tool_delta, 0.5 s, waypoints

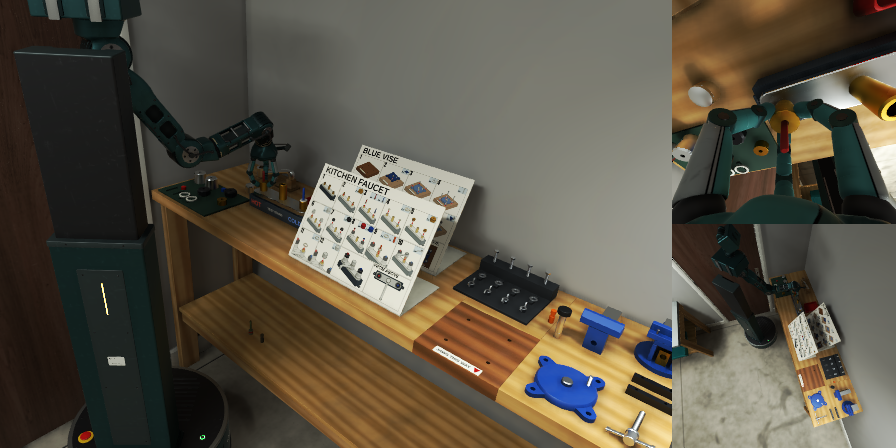R -222 698 1679, -1 100 0, -1 0 -100, 28, tips 0 -20 151, 19 11 152, -21 12 151. Base. Camera 791, 2 45 89, 100 -5 0

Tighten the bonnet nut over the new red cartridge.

R500500499501500568504t500536477i455474456m545475457 B500500500
